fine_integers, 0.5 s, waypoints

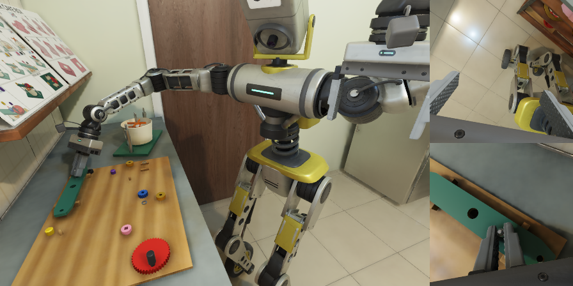R 561 -410 48, 54 20 -82, 34 -94 0, 9. L 195 281 309, 0 0 -100, 0 -100 0, 110. Base. Camera 613 359 441, -59 -67 -44, -74 67 -3
56124,-40998,4768,-28534,-4988,-9090,913,19492,28079,30921,31414,0,2,11000,0,0,0

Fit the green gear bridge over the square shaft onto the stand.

52412,-42008,8106,-28704,-4612,-9069,0,19488,28089,30918,31413,-1,8,11000,-1,2,1
